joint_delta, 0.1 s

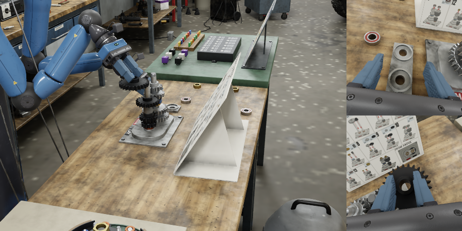R joints -36 13 128 -37 -104 -149, 518 -59 253, 70 -21 -68, -28 -96 0, 34. L joints 10 -21 121 13 -44 164, 484 248 65, 83 -2 -56, -3 -100 0, 74. Torso joints 683. Base. Camera 1013 -1299 734, -26 87 -43, 96 28 -2

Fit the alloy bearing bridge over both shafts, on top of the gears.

R448548450492496508490 L500499501501501499500 B500500500
